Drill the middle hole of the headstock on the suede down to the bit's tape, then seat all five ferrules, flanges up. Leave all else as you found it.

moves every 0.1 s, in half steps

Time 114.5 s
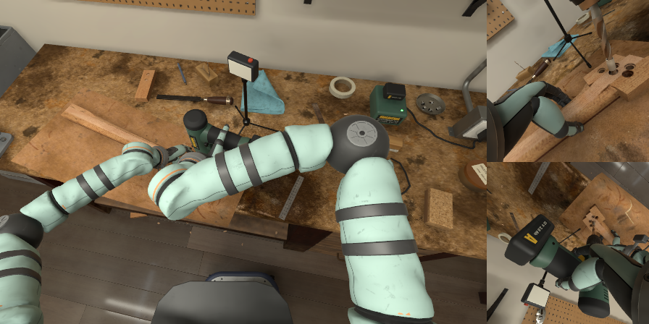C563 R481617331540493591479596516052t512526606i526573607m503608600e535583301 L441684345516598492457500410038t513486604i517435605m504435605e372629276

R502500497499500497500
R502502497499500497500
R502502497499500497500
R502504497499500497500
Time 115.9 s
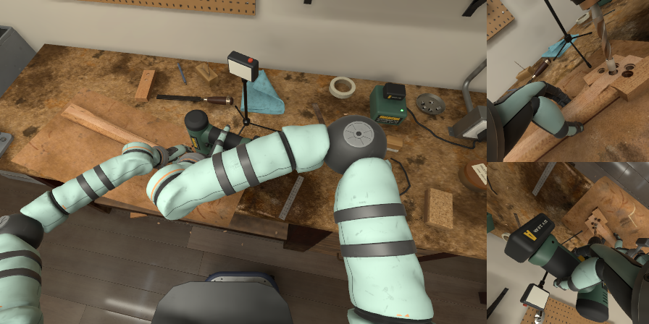C563 R481618331540492591484597515047t515524606i526572607m503596604e534582301 L441684345516598492457500410038t513486604i517435605m504435605e373629276

Rm500490502
Ri493469494m500496501
Rm500494501
Rm501492501
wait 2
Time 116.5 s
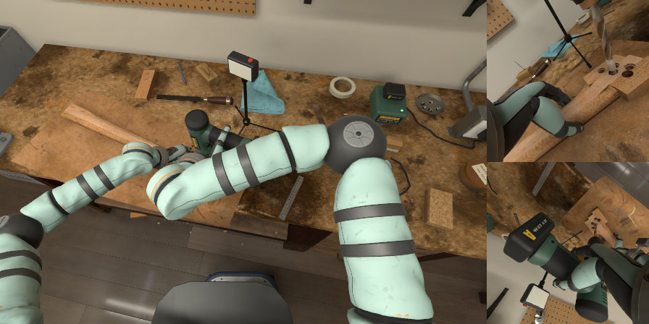C563 R481618331540492591484597515043t516524606i526571607m504588605e534582301 L441684345516598492457500410038t513486604i517435605m504435605e373629276

Rm499494501
Rm499487501
Ri493470494
Rm500491500
Rm500495500
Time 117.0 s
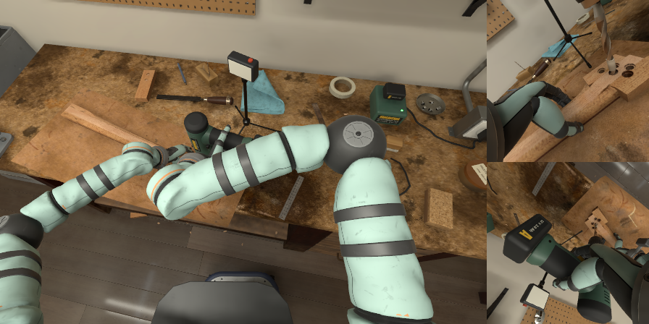C563 R481618331540492591484597515041t515523606i527570607m504583605e534582301 L441684345516598492457500410038t513486604i517435605m504435605e372629276

hold
hold
hold
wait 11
Rm499491501
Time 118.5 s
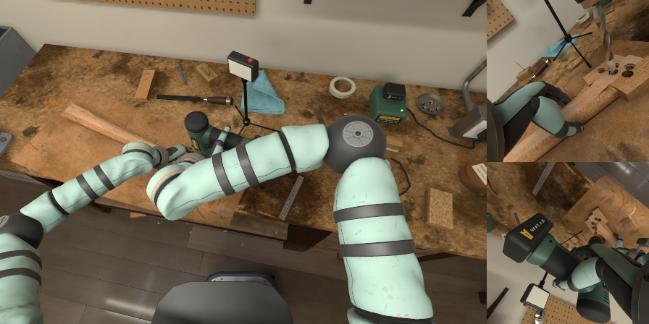C563 R481618331540492591484597516041t516523606i527570607m504583604e534582301 L441684345516598492457500410038t513486604i517435605m504435605e372629276

hold
hold
hold
Rm499493501
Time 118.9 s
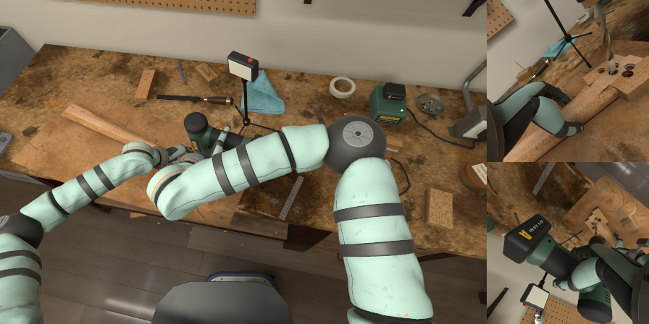C563 R481618331540492591484597516040t516523606i527570607m504582605e534582301 L441684345516598492457500410038t513486604i517435605m504435605e372629276

hold
hold
hold
hold
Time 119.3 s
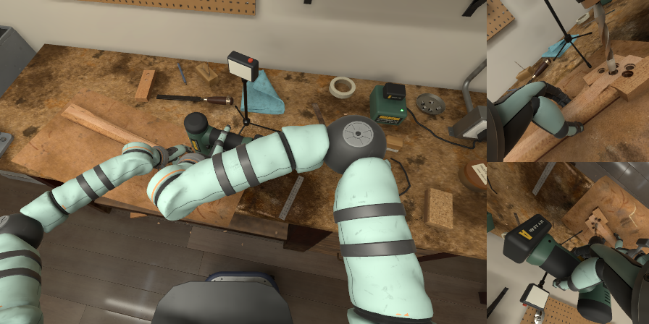C563 R481618331540492591484597516040t516523606i527570607m504582605e534583301 L441684345516598492457500410038t513486604i517435605m504435605e372629276

hold
R502502497
hold
hold
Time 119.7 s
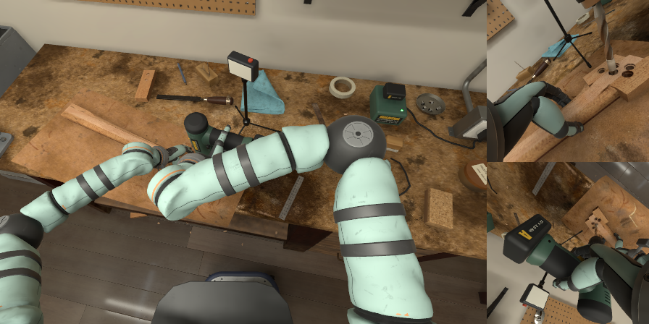C563 R481618331540492591484597516040t516523606i527570607m504582605e534583301 L441684345516598492457500410038t513486604i517435605m504435605e372629276

hold
hold
hold
hold
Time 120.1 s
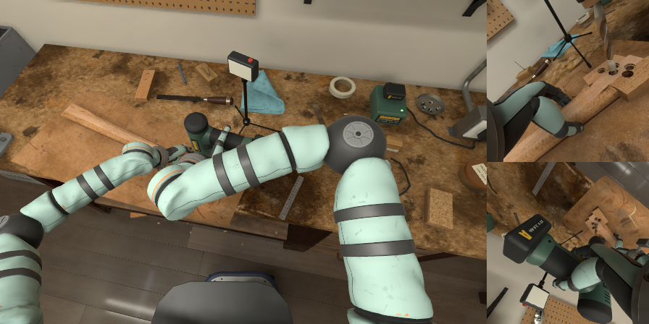C563 R481618331540492591484597516040t516523606i527570607m504582605e534583301 L441684345516598492457500410038t513486604i517435605m504435605e372629276

hold
hold
hold
hold
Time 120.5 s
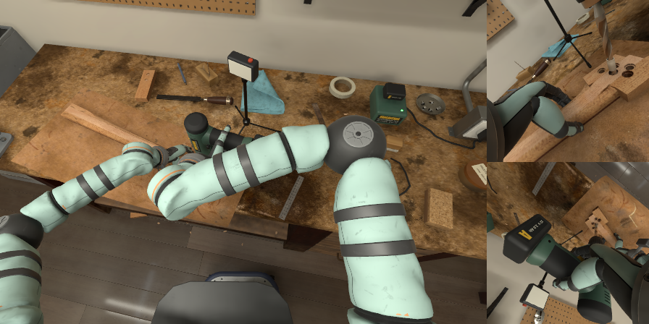C563 R481618331540492591484597516040t516523606i527570607m504582605e534583301 L441684345516598492457500410038t513486604i517435605m504435605e372629276

hold
hold
hold
Rm499496501
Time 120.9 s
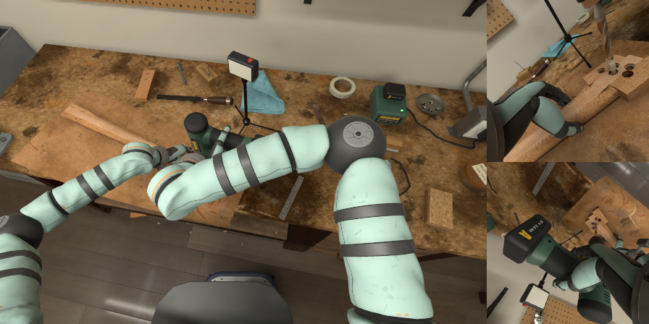C563 R481618331540492591484597516040t516523606i527570607m504582605e534583301 L441684345516598492457500410038t513486604i517435605m504435605e372629276

Rm500490500
hold
hold
hold
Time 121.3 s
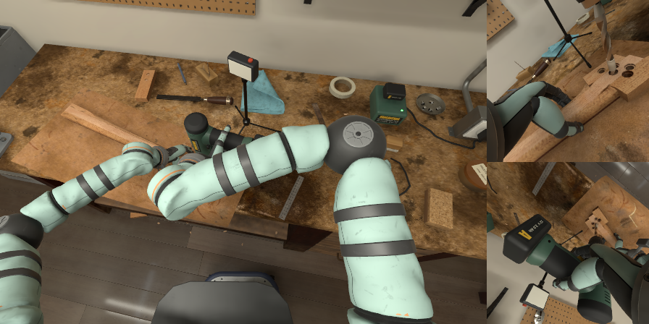C563 R481618331540492591484597516040t516523606i527570607m504581605e534583301 L441684345516598492457500410038t513486604i517435605m504435605e372629276

Rm499492501
hold
hold
hold
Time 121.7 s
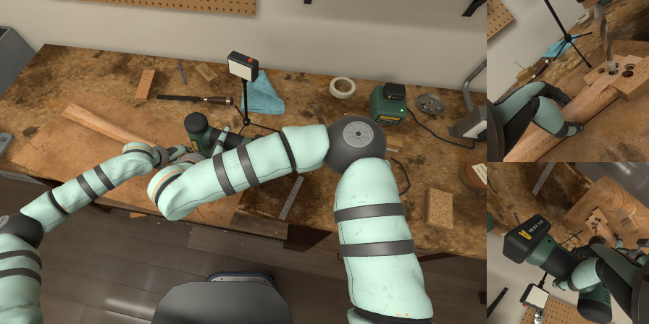C563 R481618331540492591484597516040t516523606i527570607m504581605e534583301 L441684345516598492457500410038t513486604i517435605m504435605e372629276

hold
hold
hold
hold
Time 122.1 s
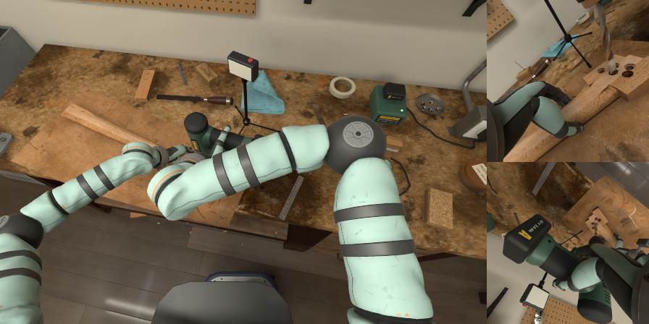C563 R481618331540492591484597516040t516523606i527570607m504581605e534583301 L441684345516598492457500410038t513486604i517435605m504435605e372629276

hold
hold
hold
hold
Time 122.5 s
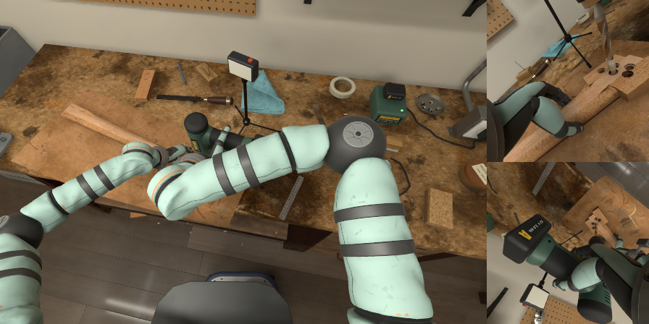C563 R481618331540492591484597516040t516523606i527570607m504581605e534583301 L441684345516598492457500410038t513486604i517435605m504435605e372629276

hold
hold
hold
hold
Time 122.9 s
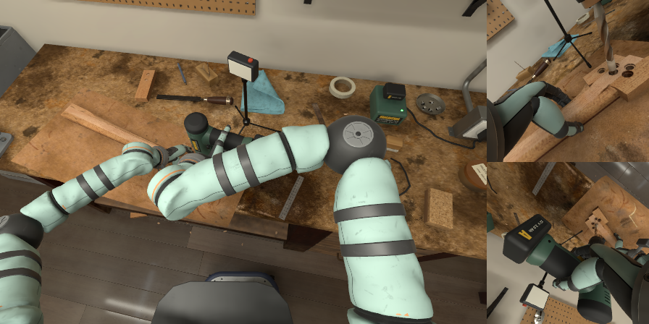C563 R481618331540492591484597516040t516523606i527570607m504581605e534583301 L441684345516598492457500410038t513486604i517435605m504435605e372629276

hold
hold
hold
hold
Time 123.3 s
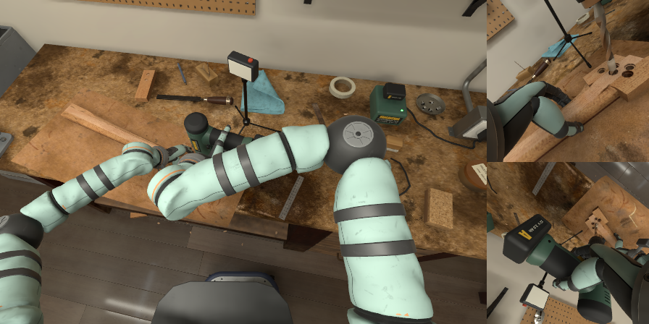C563 R481618331540492591484597516040t516523606i527570607m504581605e534583301 L441684345516598492457500410038t513486604i517435605m504435605e372629276

hold
hold
hold
hold
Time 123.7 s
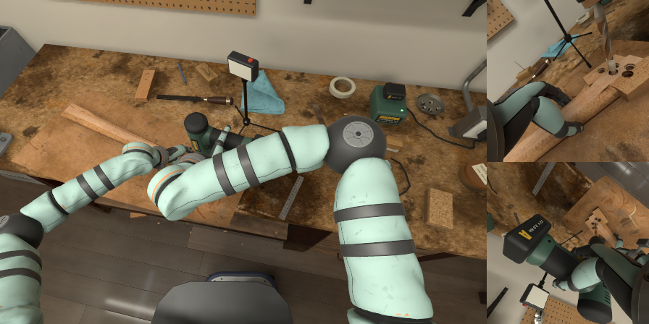C563 R481618331540492591484597516040t516523606i527570607m504581605e534583301 L441684345516598492457500410038t513486604i517435605m504435605e372629276

Li500522494m499516495
hold
hold
hold
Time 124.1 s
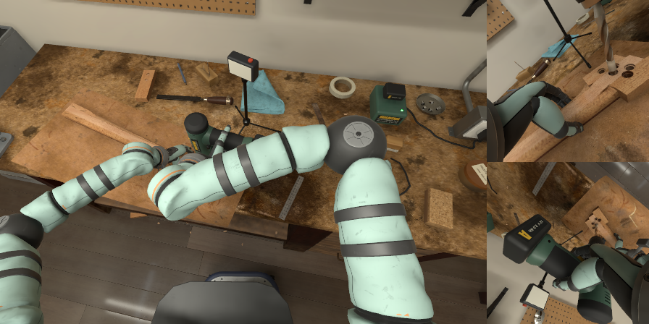C563 R481618331540492591484597516040t516523606i527570607m504581605e534583301 L442684345516598492457500410038t512486604i517435605m502435605e373629276

hold
hold
hold
hold
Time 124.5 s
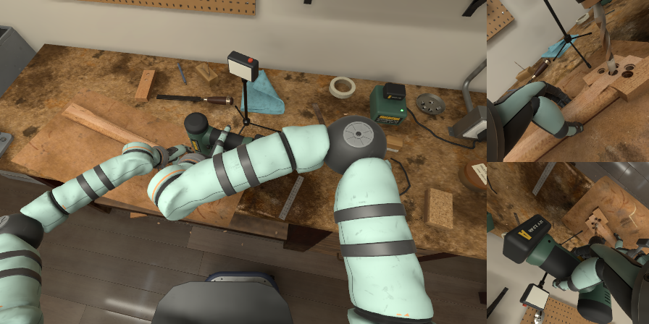C563 R481618331540492591484597516040t516523606i527570607m504581605e534583301 L442684345516598492456500410038t512486604i517435605m502435605e373629276

hold
hold
hold
hold
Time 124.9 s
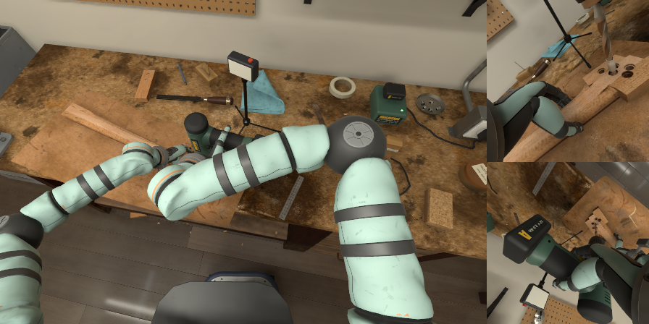C563 R481618331540492591484597516040t516523606i527570607m504581605e534583301 L442684345516598492456500410038t512486604i517435605m502435605e372629276

hold
hold
hold
hold
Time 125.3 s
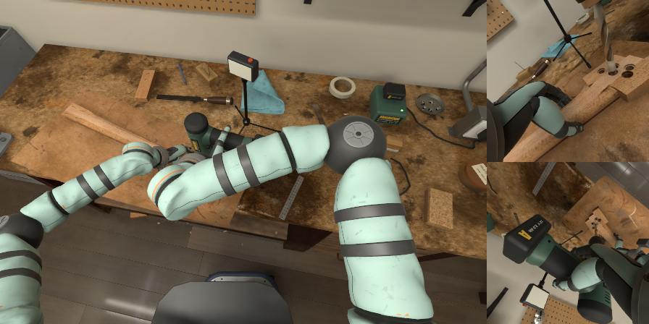C563 R481618331540492591484597516040t516523606i527570607m504581605e534583301 L442684345516598492456500410038t512486604i517435605m502435605e372629276

hold
hold
hold
hold
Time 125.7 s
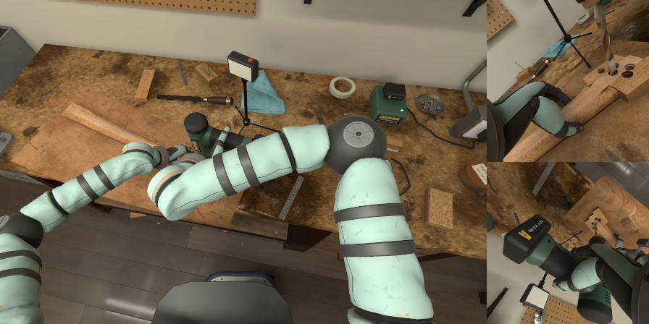C563 R481618331540492591484597516040t516523606i527570607m504581605e534583301 L442684345516598492456500410038t512486604i517435605m502435605e372629276

hold
hold
Rm500495500
Rm499489500
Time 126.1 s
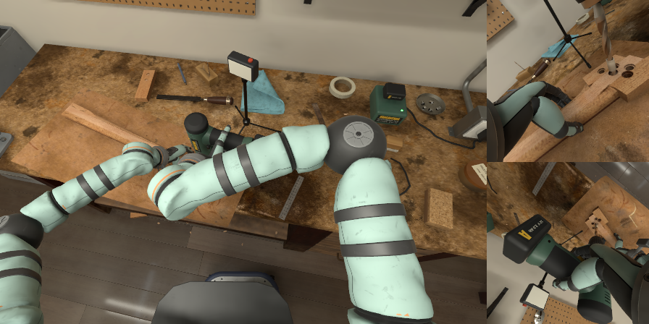C563 R481618331540492591484597516040t516523606i527570607m504581605e534583301 L442684345516598492456500410038t512486604i517435605m502435605e372629276

hold
hold
hold
Ri493470494
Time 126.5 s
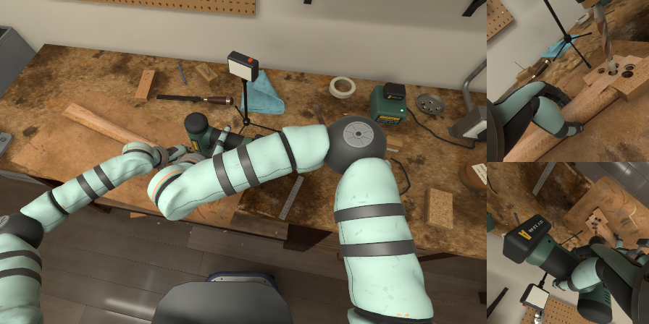C563 R481618331540492591484597516039t516523606i527570607m504579605e534583301 L442684345516598492456500410038t512486604i517435605m502435605e372629276

hold
hold
hold
hold
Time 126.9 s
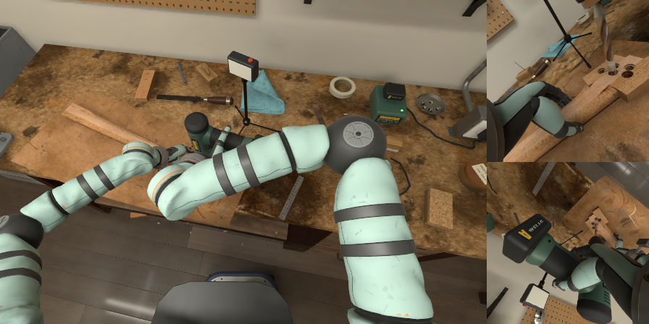C563 R481618331540492591484597516039t516523607i527569607m504579605e534583301 L442684345516598492456500410038t512486604i517435605m502435605e372629276

R500502496
hold
hold
hold
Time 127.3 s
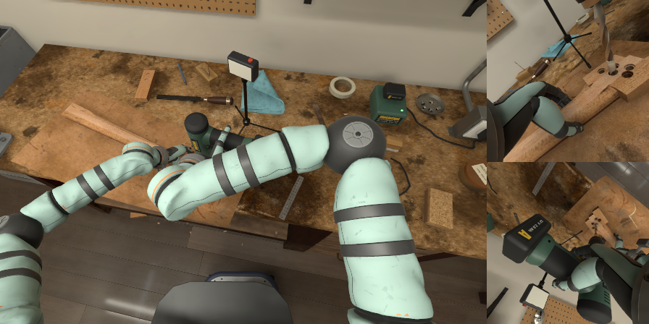C563 R481619331540492591484597516039t516523607i527569607m504578605e534583301 L442684345516598492456500410038t512486604i517435605m502435605e372629276

hold
hold
hold
hold
